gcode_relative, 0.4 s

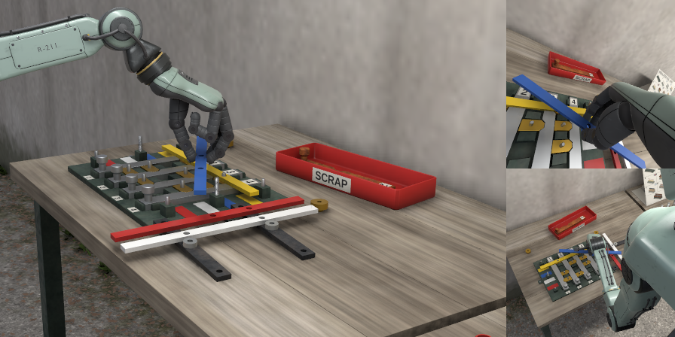R 552 -192 85, 5 -2 -100, 81 -58 5, 14, tips 19 39 149, 31 72 150, 9 72 150, -13 52 67. Base. Camera -262 -1365 501, 59 75 -30, 78 -62 1

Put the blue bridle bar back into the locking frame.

G91 G1 X19.3 Y56.8 Z0.5 A-0.8 B-0.2 C16.5 S0.0
M100 (thumb) 0.8 2.1 -1.1
M100 (index) 0.2 0.2 0.2
